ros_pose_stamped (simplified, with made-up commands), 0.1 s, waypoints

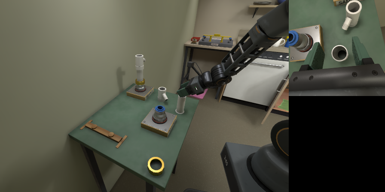R 345 -340 141, 75 -23 -62, -29 -96 0, 61. Camera 404 302 513, 18 -81 -55, -98 -21 -1
pose: {position: {x: 0.3455, y: -0.3400, z: 0.1408}, orientation: {x: 0.890, y: -0.131, z: 0.433, w: 0.063}}
gripper: {position: 0.0612}

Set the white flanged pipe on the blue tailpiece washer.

pose: {position: {x: 0.3501, y: -0.3419, z: 0.0954}, orientation: {x: 0.890, y: -0.131, z: 0.433, w: 0.064}}
gripper: {position: 0.0542}
